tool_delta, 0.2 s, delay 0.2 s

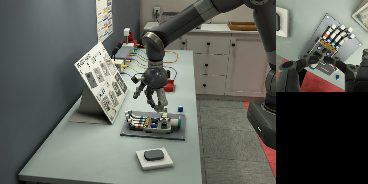R 70 542 1163, 1 100 -1, -42 1 91, 13, tips 0 -22 158, 30 124 158, 0 14 160, -30 119 162. Camera 643, 0 38 93, 100 0 0

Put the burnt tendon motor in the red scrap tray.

R493512521499500500497t500501500i500501499m500499499r500505495
